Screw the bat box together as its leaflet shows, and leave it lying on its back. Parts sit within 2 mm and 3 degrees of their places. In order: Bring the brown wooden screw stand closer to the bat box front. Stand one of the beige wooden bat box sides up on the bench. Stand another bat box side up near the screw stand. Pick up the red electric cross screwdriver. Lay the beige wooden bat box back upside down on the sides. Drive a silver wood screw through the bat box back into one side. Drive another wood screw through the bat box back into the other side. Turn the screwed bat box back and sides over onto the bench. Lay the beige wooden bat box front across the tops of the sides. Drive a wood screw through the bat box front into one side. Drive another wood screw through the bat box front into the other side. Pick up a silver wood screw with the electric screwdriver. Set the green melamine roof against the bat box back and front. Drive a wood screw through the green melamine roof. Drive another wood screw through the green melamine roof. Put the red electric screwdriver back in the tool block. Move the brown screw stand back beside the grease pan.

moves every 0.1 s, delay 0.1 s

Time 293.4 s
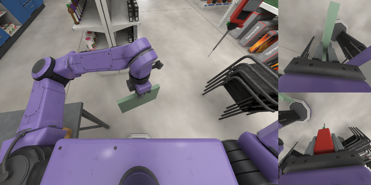C560 R585528349503600498538501592046e589511275 L500595302500600500544500410017e419564308 E500560

B500500541
B500500549
R498498498 B500500556
B500500563
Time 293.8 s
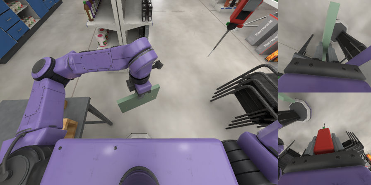C560 R585529349503600497538501592046e589511275 L500595302500600500544500410017e420564307 E500560

L498499499 B500500569
R498499500 B500500575
B500500579
B500500583
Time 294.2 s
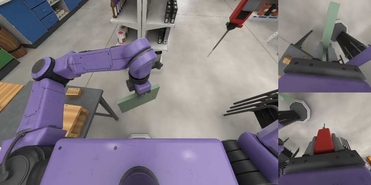C560 R585529349503600497538501592046e589511275 L500595302500600500544500410017e419564307 E500560

L499498498500499500500 B500500586
R499498498 B500500588
B500500590
B500500590
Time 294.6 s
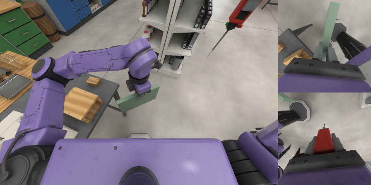C560 R585529349504600497538501592046e589511275 L500595302500600500545500411017e419564307 E500560

B500500590
B500500588
B500500587
B500500583
